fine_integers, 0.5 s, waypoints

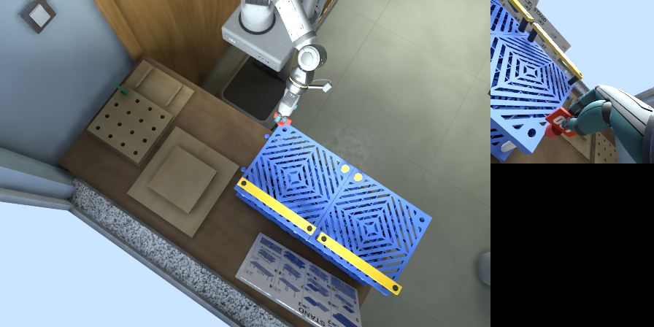R 421 339 319, 7 0 -100, 100 -2 7, 0, tips 12 34 104, 18 44 105, 3 46 106. Base. Camera 788 444 1264, -18 -13 -98, -56 83 -1
42127,33917,31891,22025,21653,760,0,1179,3384,10428,1822,4394,10532,280,4615,10556,0,0,0

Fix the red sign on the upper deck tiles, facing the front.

41505,35564,29340,22008,21599,901,0,2060,6914,8210,1495,2003,9117,396,3244,9756,0,-1,1
